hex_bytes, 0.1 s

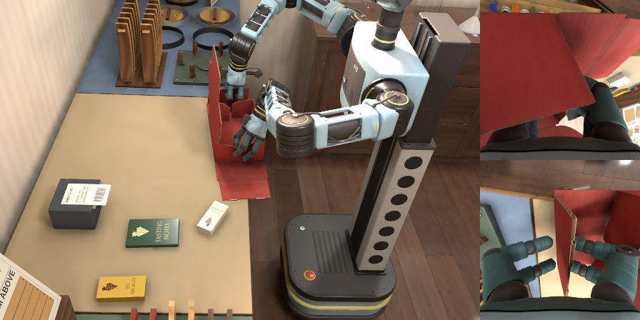R 16 940 1417, -14 98 12, 14 14 -98, 15, tips 19 -16 107, 19 15 107, -19 14 107, -19 -14 107. L 49 948 1111, -44 83 -35, 23 -27 -94, 0, tips 18 9 129, 19 -5 127, -19 -1 124, -19 11 130. Base. Camera 1803, 3 66 75, 100 -5 0

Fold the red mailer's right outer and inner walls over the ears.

800800800800800800FB08008187F48007E27F28007E37F480081E7F2800800800800800800FFF800800800800800800800800800800800800800800800
